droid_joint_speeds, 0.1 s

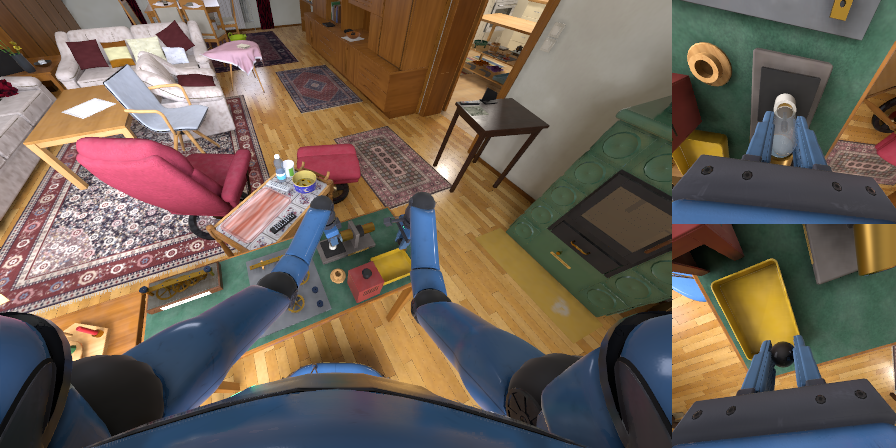R joints 6 26 78 4 -105 71, 583 -258 122, -2 7 -100, 97 23 0, 26. L joints -18 35 57 7 -86 -51, 622 11 88, 6 -16 -99, 93 37 0, 27. Torso joints 730. Base. Camera 105 0 868, 61 0 -79, 0 -100 0

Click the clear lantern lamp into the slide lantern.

[0.00, 0.04, -0.08, 0.00, 0.03, 0.00, 1.00, 0.00, 0.03, -0.14, 0.00, 0.10, -0.01, 1.00, -0.001, 0.000, 0.000, 0.00]
